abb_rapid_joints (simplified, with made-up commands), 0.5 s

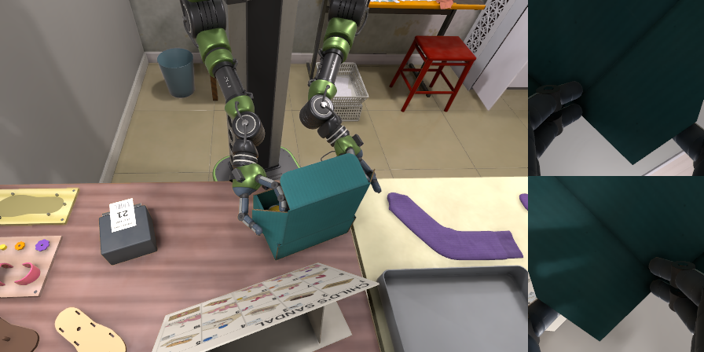R joints -2 -11 83 -70 -29 23, 587 -245 202, 100 9 -2, -5 76 64, 62, tips 0 -40 145, 12 38 147, -12 40 147. L joints -41 3 69 -70 -63 41, 586 15 202, 100 -9 -2, 6 76 -65, 63, tips 0 41 145, 12 -39 147, -12 -39 147. Torso joints 808. Base. Camera 887 -407 795, -55 26 -79, 38 93 4
T_ROB_R: MoveAbsJ [-2.2,-10.9,82.8,-69.8,-28.7,23.3], v10, fine, tool0;
T_ROB_R: g_MoveTo 62.4;
T_ROB_R: Set_thumb [0.0,-40.4,145.2];
T_ROB_R: Set_index [11.5,38.4,146.5];
T_ROB_R: Set_middle [-11.5,39.7,147.1];
T_ROB_L: MoveAbsJ [-40.6,2.5,69.0,-70.1,-63.0,41.3], v10, fine, tool0;
T_ROB_L: g_MoveTo 62.6;
T_ROB_L: Set_thumb [0.0,40.7,144.7];
T_ROB_L: Set_index [11.5,-38.8,146.5];
T_ROB_L: Set_middle [-11.5,-39.3,146.5];
Set_torso [808.4];
Set_base [0.0,0.0,0.0];

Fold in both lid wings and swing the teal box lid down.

T_ROB_R: MoveAbsJ [2.1,-14.3,87.4,-28.0,-19.5,13.1], v400, fine, tool0;
T_ROB_R: g_MoveTo 60.9;
T_ROB_R: Set_thumb [0.0,-39.0,145.2];
T_ROB_R: Set_index [11.5,38.2,146.5];
T_ROB_R: Set_middle [-11.5,38.6,147.0];
T_ROB_L: MoveAbsJ [-40.3,-2.5,76.6,-58.7,-50.5,63.5], v100, fine, tool0;
T_ROB_L: g_MoveTo 60.7;
T_ROB_L: Set_thumb [0.0,39.1,144.8];
T_ROB_L: Set_index [11.5,-38.6,146.7];
T_ROB_L: Set_middle [-11.5,-38.6,146.7];
Set_base [0.1,0.2,0.0];
